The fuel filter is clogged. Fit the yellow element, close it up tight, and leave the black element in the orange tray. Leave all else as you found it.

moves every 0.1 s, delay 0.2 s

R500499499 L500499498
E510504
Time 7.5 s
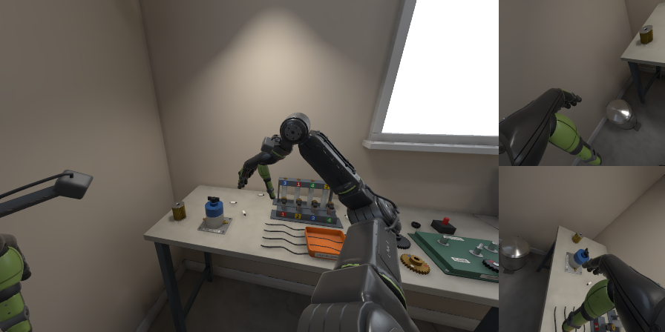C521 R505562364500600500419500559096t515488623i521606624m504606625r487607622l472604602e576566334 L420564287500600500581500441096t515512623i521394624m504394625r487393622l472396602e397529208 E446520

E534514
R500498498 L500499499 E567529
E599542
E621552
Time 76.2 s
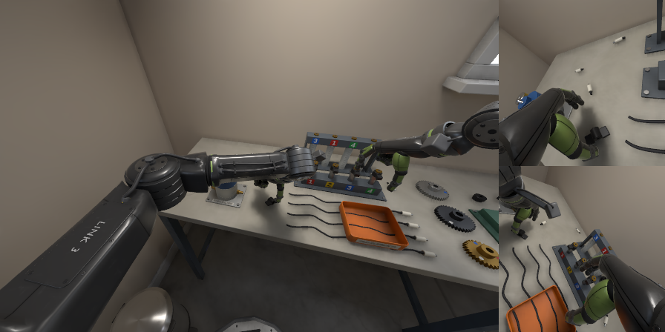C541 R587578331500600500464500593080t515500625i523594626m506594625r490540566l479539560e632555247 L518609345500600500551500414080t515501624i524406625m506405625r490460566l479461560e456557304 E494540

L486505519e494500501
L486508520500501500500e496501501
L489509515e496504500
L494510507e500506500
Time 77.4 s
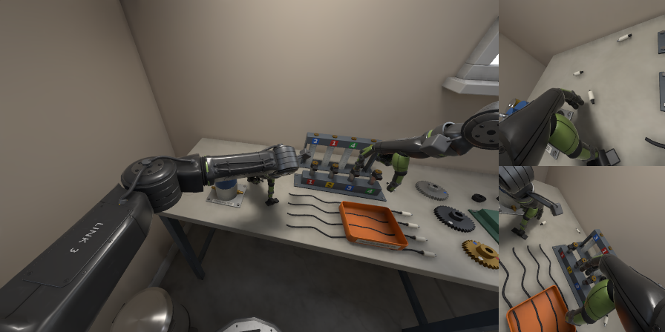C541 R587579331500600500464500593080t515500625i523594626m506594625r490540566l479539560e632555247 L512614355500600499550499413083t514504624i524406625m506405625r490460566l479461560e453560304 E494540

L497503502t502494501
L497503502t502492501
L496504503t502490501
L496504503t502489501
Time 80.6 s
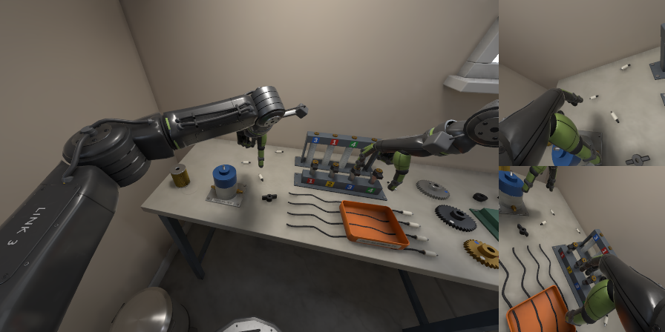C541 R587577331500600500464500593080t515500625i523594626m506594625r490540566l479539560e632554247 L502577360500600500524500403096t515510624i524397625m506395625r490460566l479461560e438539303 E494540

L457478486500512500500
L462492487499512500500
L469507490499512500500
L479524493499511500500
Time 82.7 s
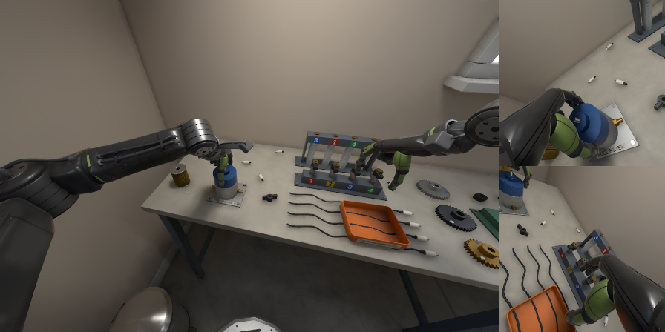C541 R587577331500600500464500593080t515500625i523594626m506594625r490540566l479539560e632554247 L479595352500600500488500401073t515498625i524409626m506409625r490460564l479461558e406555295 E494540

Lr500500497
Lr500500497l500500498
L499497499r500500497l500500498
L499486499
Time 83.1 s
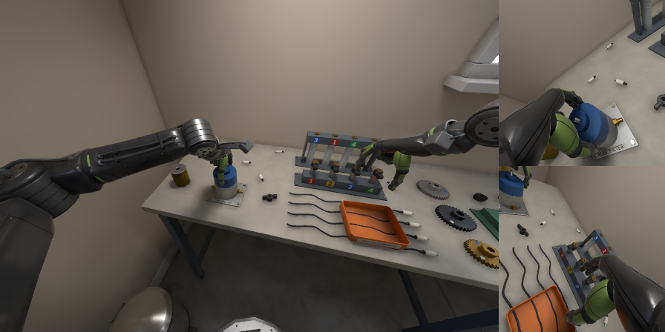C541 R587577331500600500464500593080t515500625i523594626m506594625r490540566l479539560e632554247 L479595352500600500488500401072t515497625i524410625m506409625r490460561l479461555e406555295 E494540

L499473499t500477499r500499498l500499498
L499463499
L499458499e504475500
L499455499r499499499l500499499
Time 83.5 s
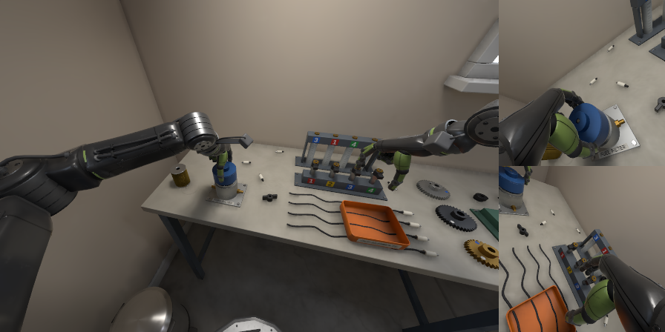C541 R587577331500600500464500593080t515500625i523594626m506594625r490540566l479539560e632554247 L479588352500600500488500401072t515497625i524410625m506409625r491460558l479460553e407551295 E494540

L499456500
L495464505
L489475512r500499499l500499499
L482494522
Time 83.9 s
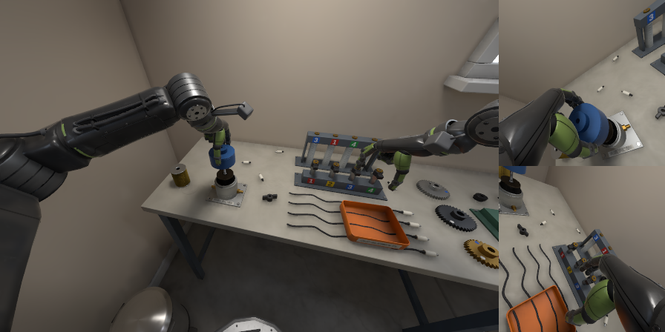C541 R587577331500600500464500593080t515500625i523594626m506594625r490540566l479539560e632554247 L479570353500600500488500401072t515497625i524410625m506409625r490459557l478459552e409541295 E494540

L476510529
L473522533r500498499
L473527533
L474529531
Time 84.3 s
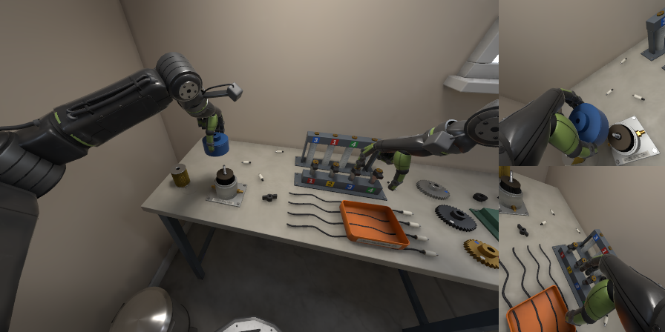C541 R587577331500600500464500593080t515500625i523594626m506594625r490540566l479539560e632554247 L471570364500600500488500401072t515497625i524410625m506409625r490458556l478458551e408544295 E494540

L476530530e501514502
L480534525
L485538518
L490543511
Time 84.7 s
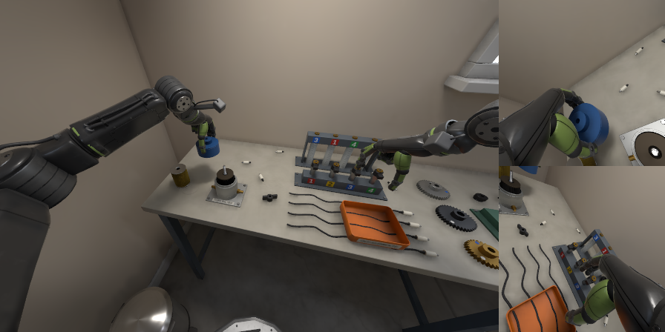C541 R587578331500600500464500593080t515500625i523594626m506594625r490540566l479539560e632554247 L460584378500600500488500401072t515497625i524410625m506409625r490457556l478458551e409552296 E494540

L494541505
L497535501
L499527499
L500514499
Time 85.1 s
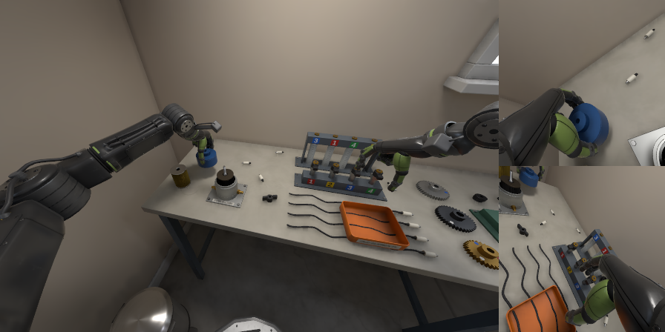C541 R587578331500600500464500593080t515500625i523594626m506594625r490540566l479539560e632555247 L457602382500600500488500401072t515497625i524410625m506409625r490457556l478458551e409561296 E494540

hold
hold
hold
L499505499
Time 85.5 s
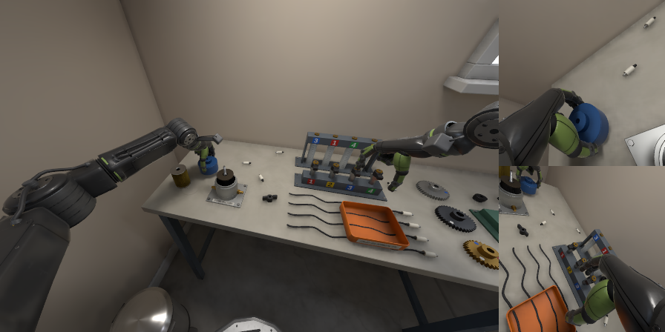C541 R587578331500600500464500593080t515500625i523594626m506594625r490540566l479539560e632555247 L457608382500600500488500401072t515497625i524410625m506409625r490457556l478458551e409564296 E494540

L499511499e500504499
L499512498e500503500
L499507499
L499502499
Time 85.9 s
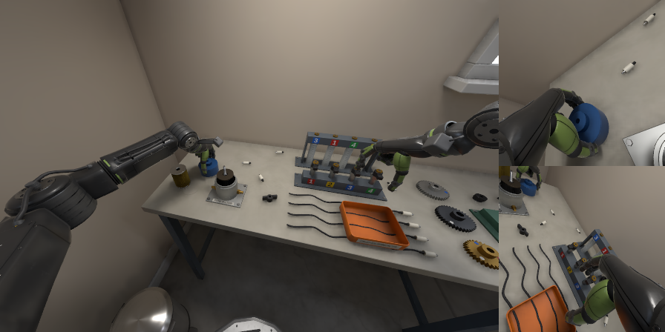C541 R587578331500600500464500593080t515500625i523594626m506594625r490540566l479539560e632555247 L457612382500600500488500401072t515497625i524410625m506409625r490457556l478458551e409564296 E494540

hold
hold
R484498502t500499500i500501500m500501500 Lt501483500i499509500m500509499
R468498505 Lt500494500i500503500m500503500
R455497507t500499500 L499499499t500501500i500499500m500499500
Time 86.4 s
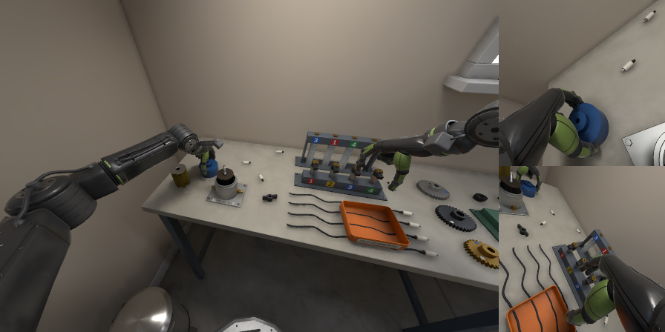C541 R587577331500600500465500594080t515500625i523594626m506594625r490540566l479539560e632554249 L457612383500600500488500401072t515497625i524410625m506409625r490457556l478458551e409565296 E494540

R448496509 L499496499t500503500i500497500m500497500
R444496509500499500500 L499484499t500504500i500495500m500495500
R444496509e482479541 L498469498t500510500i499493501m500489500r500502504l500502504
R445496509e477476541 L491459492t500508500i500494501m500492500l500501503
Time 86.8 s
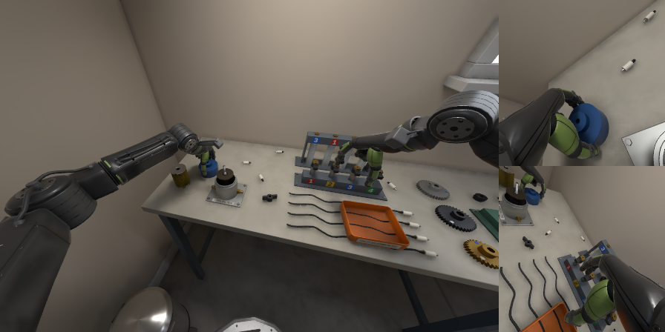C541 R567576335500600500464500593082t515498624i523595626m506595625r490540566l479539560e628547264 L457611382500600500488500401078t515500624i524407625m506407625r490457556l478458551e409564296 E494540

R446496509 L480457485i500495500r500502507l501502506
R445496509 L468464477r500500504
R444496509500499500500 L460475472r500500502l500500503
R444496510e462482537 L458486471r500500502l500500502e464494472
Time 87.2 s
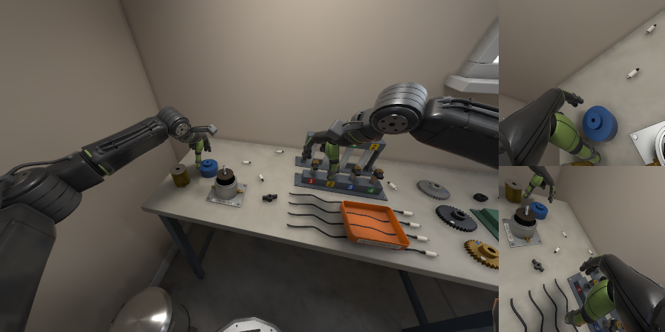C541 R543575340500600500464500593082t515498624i523595626m506595625r490540566l479539560e616537282 L451595378500600501488501401095t515509624i524399626m506398625r490459561l478461556e400557291 E494540

R445497510e458483534 L463494473
R446497510e456486531 L475507481r500500502
R446497509501499500500e454489528 L488516490499501500500r500500502l501500501
R447496510e452491525 L496513496
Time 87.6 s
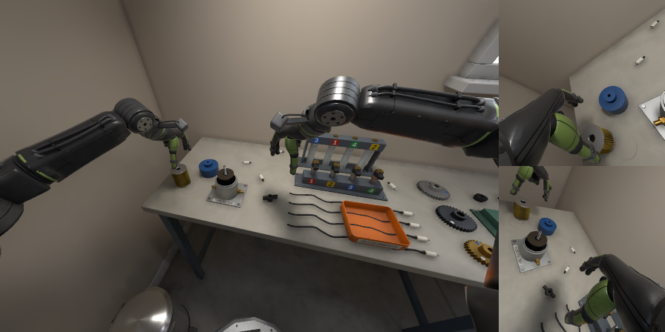C541 R519574345501600499463501593082t515498624i523595626m506595625r490540566l479539560e598530297 L435590367500600501488501401095t515509624i524398626m506398625r490459564l478461558e388556280 E494540

R447497510e450493522 Lr500501501
R447498510e450496518
R450503508e452501515
R461517506e462508512
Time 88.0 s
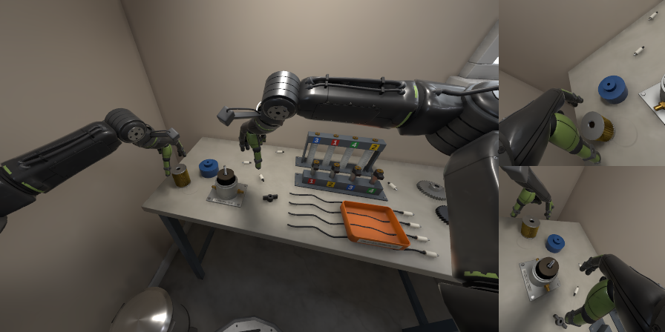C541 R496573349501600499462501592082t515498625i523595626m506595625r490540566l479539560e576526306 L433595365500600500487500401095t515509624i524398626m506398625r490460566l479461559e387557279 E494540

R473531504501499501500e474514510
R487536502 L502499499
R496530501
R500517499
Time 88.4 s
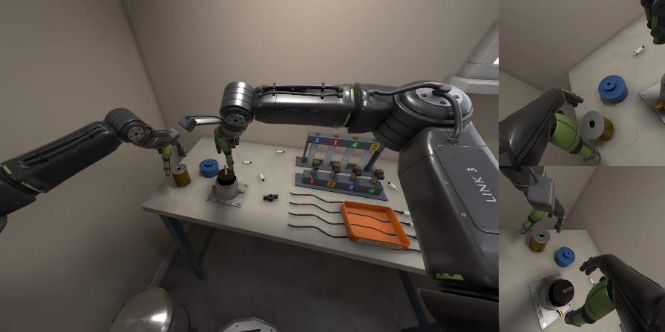C541 R480583352501600500461501592082t515498625i523595626m506595625r490540566l479539560e565531311 L433595365500600500487500401095t515509624i524398626m506398625r490460566l479461559e387557279 E494540

hold
hold
hold
hold
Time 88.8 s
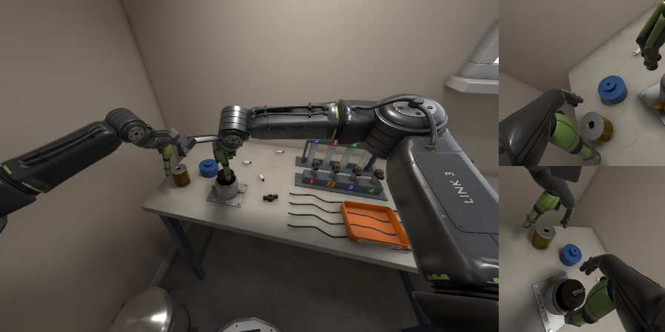C541 R479589352500600500461500592082t515498625i523595626m506595625r490540566l479539560e564534312 L433595365500600500487500401095t515509624i524398626m506398625r490460566l479461559e387557279 E494540

R503499500 L502499500
L503499500
R503499499
hold
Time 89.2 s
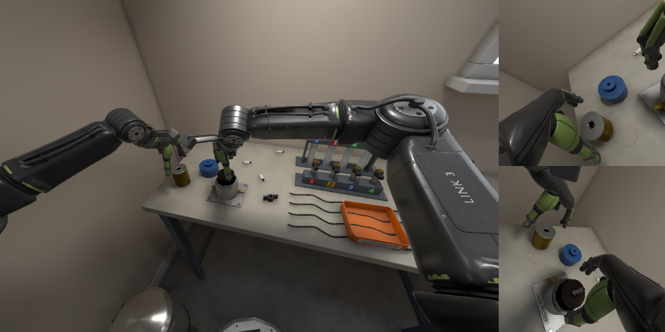C541 R480589353500600500461500592082t515498625i523595626m506595625r490540566l479539560e564534312 L434595365500600500487500401095t515509624i524398626m506398625r490460566l479461559e387557279 E494540

hold
hold
R501509499t500511500i500489500m500488500 L502509498t500488500i500509500m500512500
R501518499 L502518498
R501520498t500511500i500490500m500488500 L501519499t500489500i500509499m500512500
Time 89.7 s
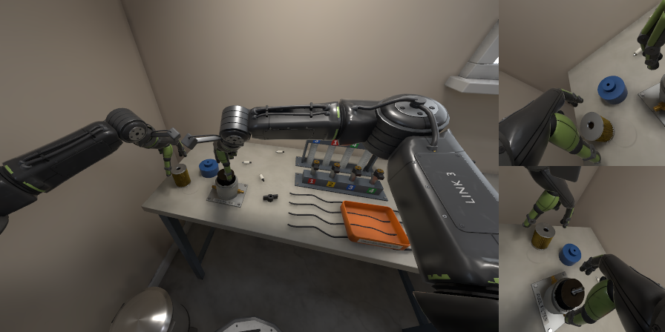C541 R480589353500600500461500592081t515499625i523594626m506595625r490540566l479539560e565534312 L434595366500600500487500401094t515508624i524399626m506399625r490460566l479461559e387558279 E494540

R501514499t500510500i500489500m500488500 L501514499t500490500i500508499m500512500
R501508499t500510500i500489500m500489500 L501507499t500488500i500510500m500512500
Rt500504500i500495500m501500500 L501501499t500489500i500512500m500512500
Rt500502499i500500499m500499499 Lt500490500i500512500m500505500
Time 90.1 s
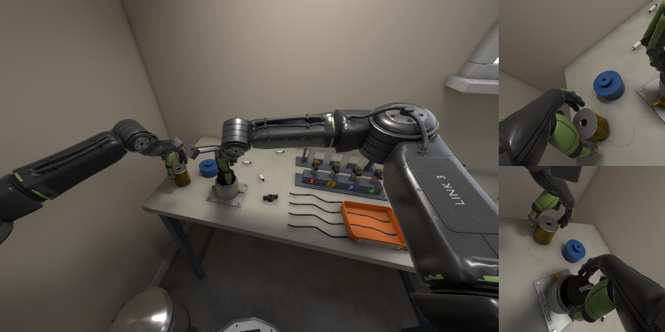C541 R480597353500600500461500592052t515512625i524579626m506579625r490540566l479539560e564538313 L434603365500600500487500401063t515492625i524413625m506416625r490460566l479461559e387561278 E494540

Rt501509499i500497499m500496499r500500498l500500498 Lt500501500i500499500m500501500
Rt501516498i499493499m500491498r500500497 Lt500494499i500499500m500503499r500500499l500500499
R501499499t502517498i499492499l501500497 Lt501487498i499502499m500507498r500500497l500500497
Rt502518498i499490499m500490498r500500497 Lt501483498i499507499m500508498
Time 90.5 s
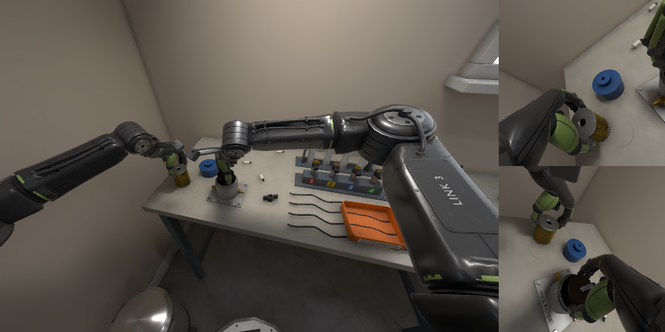C541 R480597353500600500461500592051t515512624i524578625m506579625r490540565l479539559e564538313 L434603365500600500487500401052t515488625i524420626m506421626r490460566l479461559e387561279 E494540

Rr500500497l501501498 Lt501485498m500509498r500500497l501500497
R501497499l501500498 Lt500483497i499509499m500512497r500500497l501499498
R501485499r500500497l500500498e499491498 Ll501499498
R501471499e500484496 L501496499r500500497l500500498
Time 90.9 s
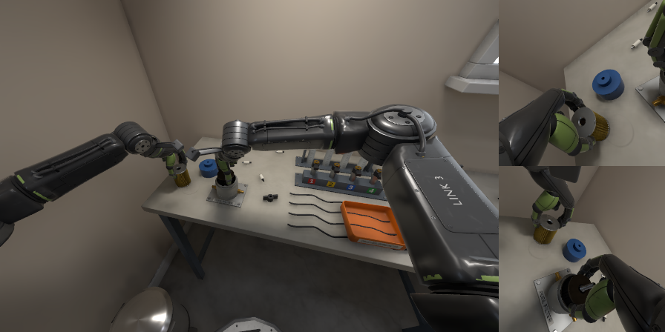C541 R480597353500600500461500592050t515513624i524577625m506578625r490540561l479540556e564538313 L434603365500600500487500401049t515485624i524420625m506421625r490460562l479461556e387561278 E494540

R501460499r500501497l500500498e500481495 L501485498t501482497m500511498l500500498
R501455499e499480494 L502473499r500499497l500500498
R501453499l500501498 L506463498
R502455499 L512459496
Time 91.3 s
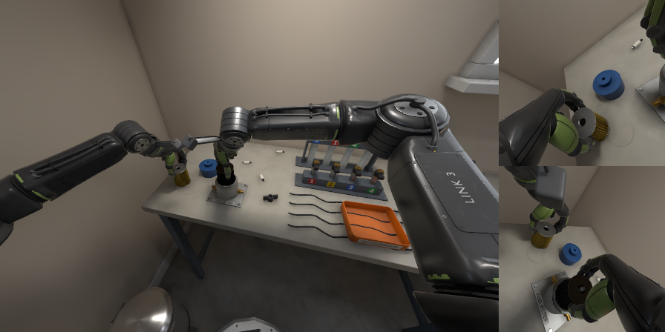C541 R480585352500600500461500592050t515513624i524577625m506578625r490540558l479540553e565530310 L434600365500600500487500401049t515486624i523421625m506422625r491460559l479460553e387559279 E494540

R509461497r499501499 L520458494t500482497r499499499l500499499
R519469494 L527462492e511479510
R534483489r500501499l500501499 L534464491e515480513
R546497485 L538466489i500507499r500499499l500499499e517481513
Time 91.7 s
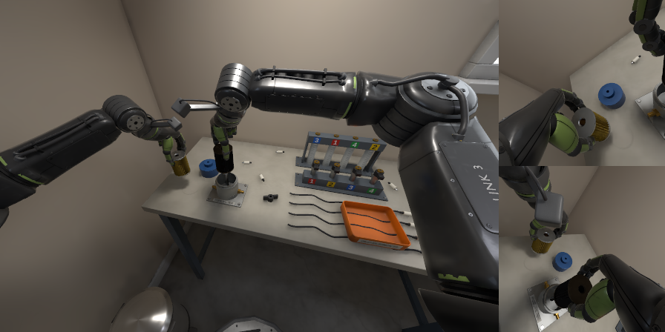C541 R482567352500600500461500592050t515513624i524577625m506578625r490541557l478541552e568524308 L440583363500600500487500401049t515486624i523421625m506422625r490459557l479459552e390551282 E494540

R552506484e549505486 L541468488e520483514
R552508484r500501499e549508483 L540469488e522483515
R551508483e548510480 L540469488e524481514
R551509483e547514477 L539470488
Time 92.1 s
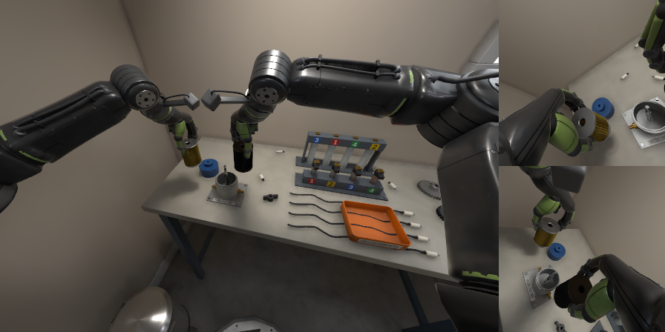C541 R501567346500600501461499592050t516513624i524577625m506577625r490542556l478542551e588525301 L455569359500600500487500401049t515486624i524421625m506422626r490458556l478458551e398543288 E494540

R551508483e545515473 L538473488
R551508483e544517469 L536479489
R551508483e541519466 L528497491
R550508484e538522464 L520514493
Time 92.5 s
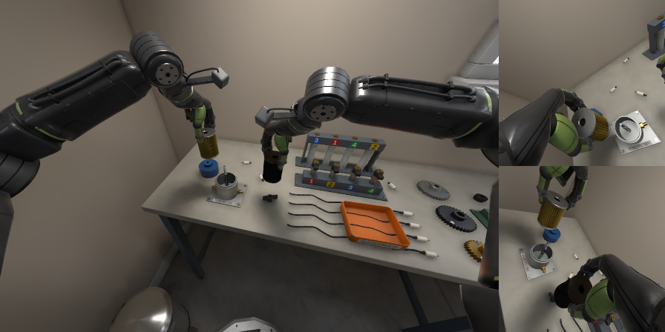C541 R523571339500600501461499592050t516513624i524577625m506577625r490543556l478542551e608532289 L472558354500600500487500401049t515486624i524421625m506422626r490458556l478458551e409535293 E494540

R549509484e535522460 L510525495
R549509484 L503524497
R549508484 L499514498
R550508483499500500500 L499504499
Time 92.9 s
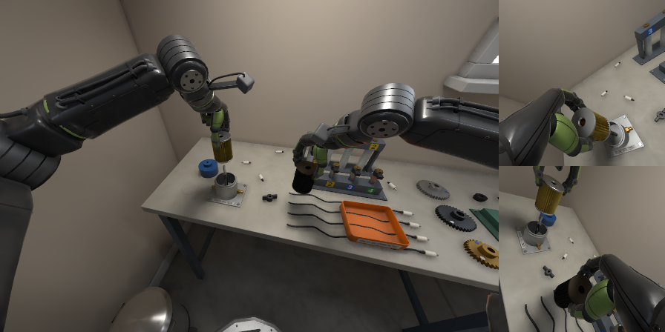C541 R545575332500600501461499592050t516513624i524577625m506577625r490543556l478542551e623542271 L480564352499600500487500401049t515486624i524421625m506422626r490458556l478458551e410539295 E494540

R550507483
R550507483
R549508484
R548509485
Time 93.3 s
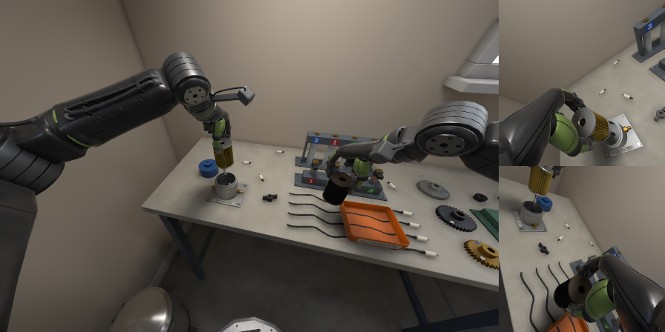C541 R568580325500600500461500592050t516513624i524577625m506577625r490543556l478542551e632553250 L480567352500600500487500401049t515486624i524421625m506422626r490458556l478458551e410540295 E494540

R546510485e501522461
R541512487
R527518491
R514522494
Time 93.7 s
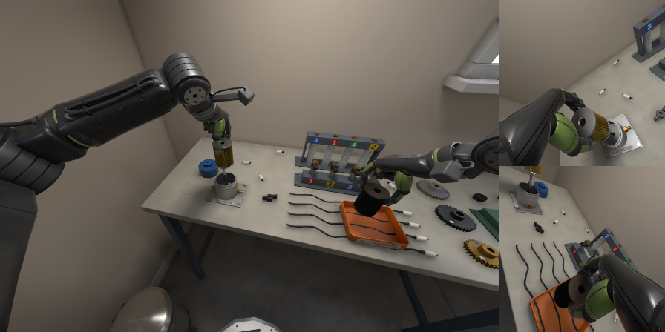C541 R588585319499600500461500592050t516513624i524577625m506577625r490543556l478542551e632562233 L480567352500600500487500401049t515486624i524421625m506422626r490458556l478458551e410540295 E494540

R504513497
Rt500518498
R498499499
hold
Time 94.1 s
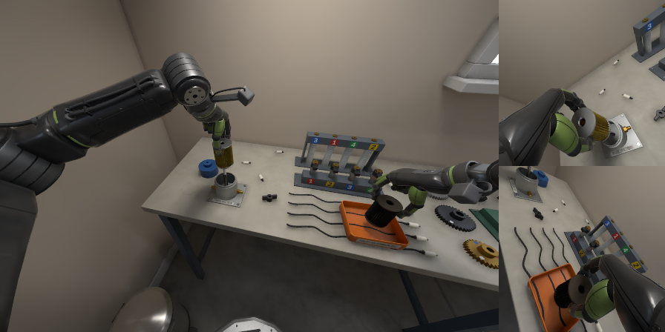C541 R594592317500600500461500592050t515513624i524577625m506577625r490543556l478542551e632564229 L480567352500600500487500401049t515486624i524421625m506422626r490458556l478458551e410540295 E494540

hold
hold
L498498498
R497498499
hold
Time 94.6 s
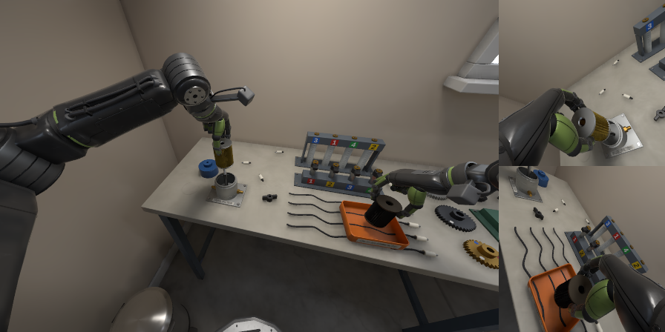C541 R594592317500600500461500592050t515513624i524577625m506577625r490543556l478542551e632564229 L480567352500600500487500401049t515486624i524421625m506422626r490458556l478458551e410540295 E494540

L498499499t502482498m500511497r500499499
hold
hold
R499512499 L499504499
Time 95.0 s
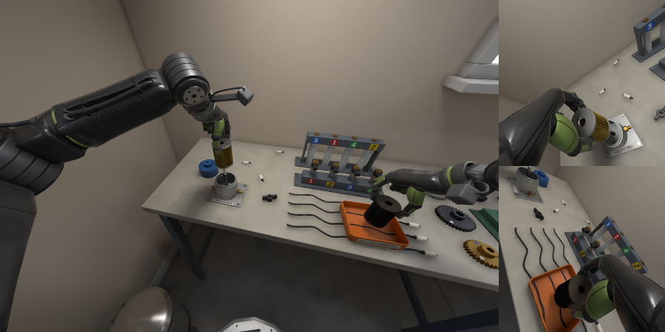C541 R594592317500600500461500592050t515513624i524577625m506577625r490543556l478542551e632564229 L479567352500600500487500401049t515486624i524421625m506422625r490457556l478458551e409540295 E494540

R499525499 L498509499500500501500
R499525499 L498512499
R500517499 L499514499
R499508498 L499523499
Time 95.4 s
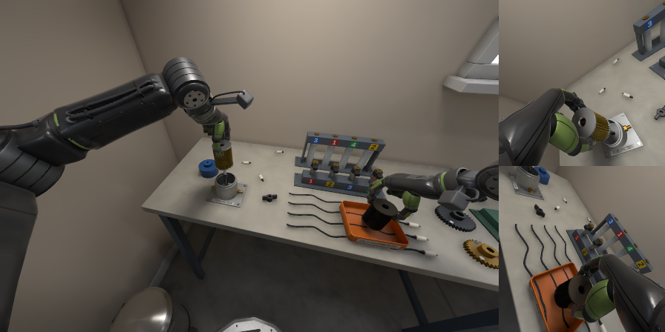C541 R594599317500600499461501592050t515513625i524577625m506577625r490543556l478542551e632564227 L479570352499600499487499401049t516486625i524421625m506422625r490457556l478458551e409542295 E494540

R499501498 L499531499
Rt502519497 L498534499
L499534499t500482497
L500534498e496516499
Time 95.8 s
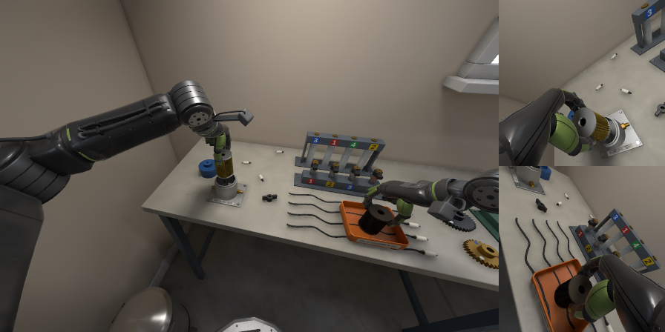C541 R594602317500600500461500592050t515513624i524577625m506577625r490543556l478542551e632564226 L479581353499600500487499401049t516486625i524421625m506422625r490457556l478458551e407549296 E494540

L499532498e497514499
L499524499e497512499
L499514499e500508500
L499506499e500503500
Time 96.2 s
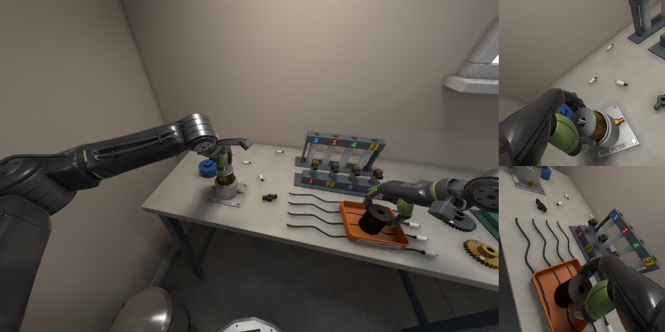C541 R594602317500600500461500592050t515513624i524577625m506577625r490543556l478542551e632564226 L479596352499600500487499401049t515486624i524421625m506422625r490457556l478458551e406555295 E494540

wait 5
R499499500
hold
hold
hold
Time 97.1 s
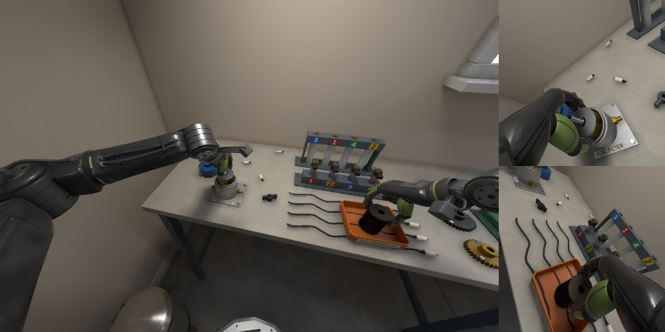C541 R594602317500600500461500592050t515513624i524577625m506577625r490543556l478542551e632564227 L479598353499600500487500401049t515486624i524421625m506422625r490457556l478458551e406555295 E494540

Rt501509499i499495499m500495499 Lt500491499i499504500m500506499
Rt501500500i500499500m500499500 L499500499t501500500i500501500m500501500
R499498499t500498500i500502500m500502500 L499499499t500502500i500498500m500498500
R499496499t500497500i500505500m500505500 L499496499t500504500i500496500m500496500
R498485500t499491500i500512500m500512500r500499502l500499501 L499484499t500509500i500489500m500488500r500501502l500501501
R495475501t499488500i500514500m500514500r500498506l501497503 L499470499t500520499i500479500m500477499r500502506l501503503
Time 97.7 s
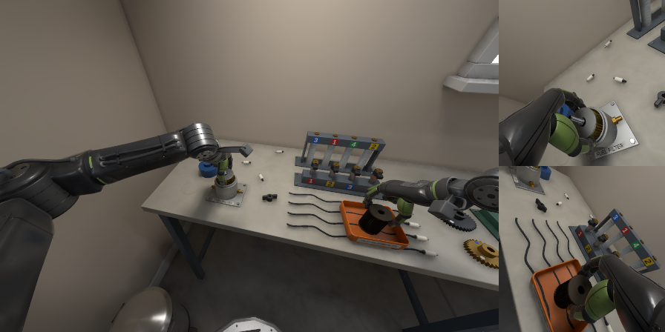C541 R594602317500600500461500592055t516510624i524579625m506580625r490543556l478542551e632564226 L479598353499600499487499401054t516489624i524419625m506420625r490457556l478458551e406555295 E494540

R484476504t500492500m500510500r500499505l501498505 L497458501t500520499m500478500r500501504l500501504
R470483509t500498500m500504500r500499503l500499503 L494454506i499490500r500503504l500501503
R457493513500502500500i500501500r500500502l500500502 L485465518i500495499m500496500r500501505l500499504
R450502516500504500500r500500502l500501503 L475482531l501501504e500491499
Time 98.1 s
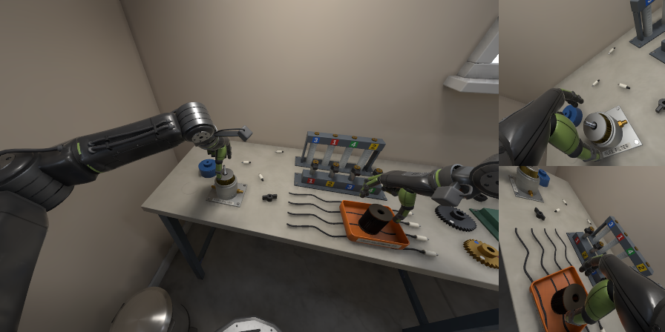C541 R587593320500600500461500592078t515500624i524593626m506593625r490541561l479539555e632561234 L478582354499600500487500401096t515510624i524398625m506396625r490459560l478460555e407548296 E494540

R447506517500505500500r500500502 L468498539t500499500i500499500r500499503l501501504e497500498
R447506518501505500500r500500502l500500503 L466509541501500499500r500500502e498507500
R448506517501505500500r500500502 L468519539
R448506516500505500500r500500502e479480558 L471525535
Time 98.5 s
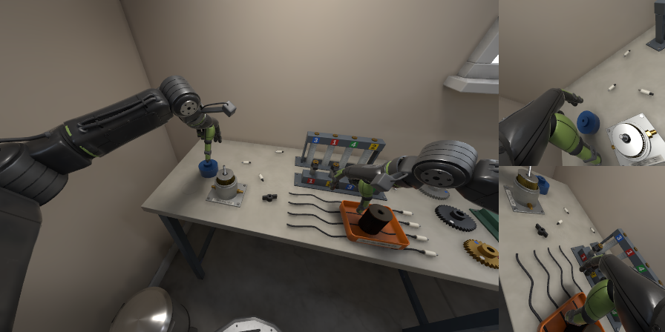C541 R565595328500600500467500595077t515501625i524593626m506593625r490541563l478540558e631553254 L466580369499600499487499401096t516510624i524397625m506396625r490460565l479461559e407548295 E494540

R448506516500506500500l501500501e472481559 L480535525
R449504517501506500500r500500501e465482557 L488541514
R448505516500506501500 L494540505
R448506516500506501500 L497533500
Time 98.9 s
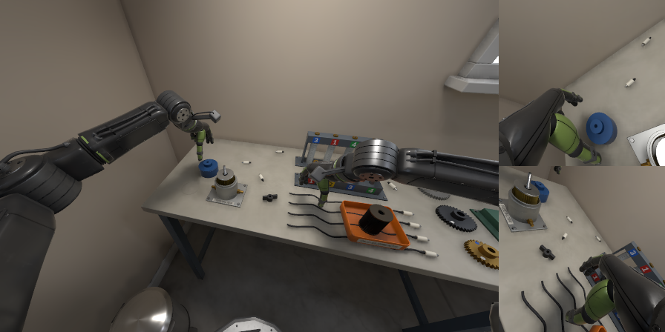C541 R543598335501600500475500597077t515501625i524593626m506593625r490541565l479539560e619544280 L457594381499600500487500401096t516510623i524396625m506396625r490460566l479461559e408555296 E494540

R450508516501505500500 L499518499
R456510514501504500500 L500505499
R471517508500503500500e470505524
R485521503500502500500e481507514
